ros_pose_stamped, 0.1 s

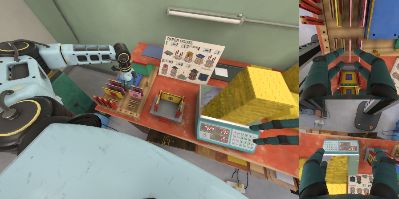R 302 -281 1196, 0 0 -100, -21 98 0, 112, tips 19 -66 131, 19 66 131, -19 66 131, -19 -66 131. L 418 306 980, 0 -1 -100, 99 11 -1, 22, tips 19 19 131, 19 -19 131, -19 -19 131, -19 19 131. Base. Head 25 60. Camera 113 28 1480, 45 21 -87, 43 -91 0
right_pose: {position: {x: 0.3017, y: -0.2813, z: 1.1957}, orientation: {x: 0.108, y: -0.994, z: -0.001, w: 0.001}}
right_gripper: {position: 0.1117}
right_thumb: {thumb_x: 0.0186, thumb_y: -0.0659, thumb_z: 0.1311}
right_index: {index_x: 0.0186, index_y: 0.0658, index_z: 0.1312}
right_middle: {middle_x: -0.0186, middle_y: 0.0657, middle_z: 0.1312}
right_ring: {ring_x: -0.0186, ring_y: -0.0657, ring_z: 0.1312}
left_pose: {position: {x: 0.4181, y: 0.3061, z: 0.9803}, orientation: {x: 0.668, y: 0.744, z: -0.005, w: 0.001}}
left_gripper: {position: 0.0217}
left_thumb: {thumb_x: 0.0186, thumb_y: 0.0189, thumb_z: 0.1308}
left_index: {index_x: 0.0186, index_y: -0.0190, index_z: 0.1312}
left_middle: {middle_x: -0.0186, middle_y: -0.0194, middle_z: 0.1309}
left_ring: {ring_x: -0.0186, ring_y: 0.0187, ring_z: 0.1310}
base: {forward: 0.0000, left: 0.0000, turn_left: 0.000}
head: {pan: 0.439, tilt: 1.047}

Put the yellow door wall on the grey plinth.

right_pose: {position: {x: 0.3017, y: -0.2813, z: 1.1957}, orientation: {x: 0.108, y: -0.994, z: 0.000, w: 0.001}}
right_thumb: {thumb_x: 0.0186, thumb_y: -0.0658, thumb_z: 0.1312}
right_index: {index_x: 0.0186, index_y: 0.0657, index_z: 0.1312}
left_pose: {position: {x: 0.3947, y: 0.3744, z: 0.9698}, orientation: {x: 0.668, y: 0.745, z: -0.004, w: -0.002}}
left_gripper: {position: 0.0219}
left_index: {index_x: 0.0186, index_y: -0.0187, index_z: 0.1311}
left_middle: {middle_x: -0.0186, middle_y: -0.0195, middle_z: 0.1308}
base: {forward: -0.0001, left: 0.0000, turn_left: 0.000}
